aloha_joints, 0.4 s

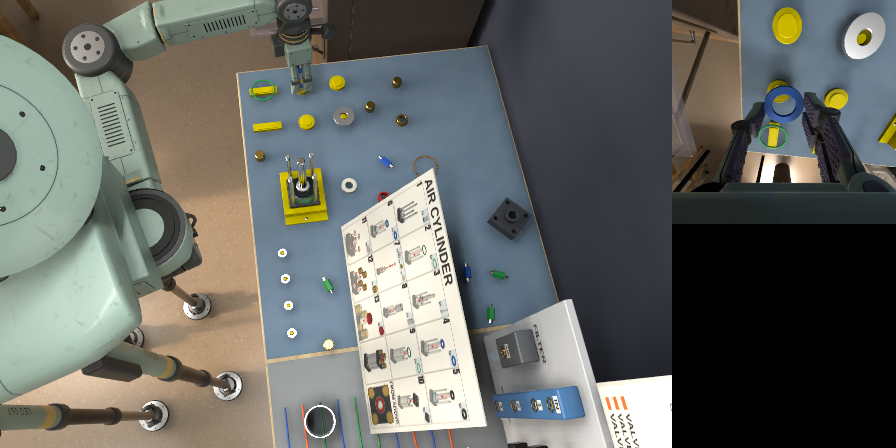R joints -92 100 83 102 79 94 -3, 611 315 891, 1 0 -100, -15 -99 0, 48. Torso joints 618. Base. Camera 368 -359 1938, 16 29 -95, 91 -42 2
[-1.597, 1.750, 1.457, 1.786, 1.374, 1.636, -0.055, 0.40, 0.618, 0.000, 0.000, 0.000]

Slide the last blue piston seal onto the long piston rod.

[-1.631, 1.837, 1.326, 1.948, 1.232, 1.689, -0.220, 0.35, 0.618, 0.000, 0.000, 0.000]
